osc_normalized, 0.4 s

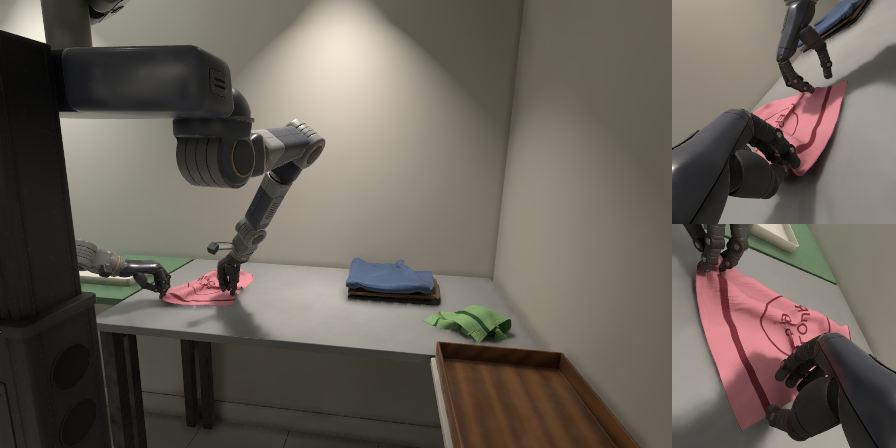R 511 -18 815, 1 1 -100, 61 79 2, 28, tips 15 25 124, 21 68 125, 4 68 125, -12 69 122, -28 71 109. L 443 166 817, 29 -26 -92, -69 61 -39, 0, tips 13 -54 118, 25 -50 123, 4 -59 126, -13 -51 122, -27 -53 109. Base. Camera -523 -504 1259, 97 14 -21, 15 -99 2

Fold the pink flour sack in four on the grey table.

[-0.090, -0.061, -0.033, -0.012, 0.015, 0.130, 0.34, 0.000, -0.006, 0.000, 0.000, 0.009, 0.000, 0.000, 0.010, 0.000, 0.000, 0.010, 0.000, 0.000, 0.010, 0.000, 0.000, 0.000, 0.000, 0.000, 0.000, 0.000, 1.00, 0.000, 0.000, 0.000, 0.000, 0.000, 0.000, 0.000, 0.000, 0.000, 0.000, 0.000, 0.000, 0.000, 0.000, 0.000, 0.000, 0.000, 0.000]
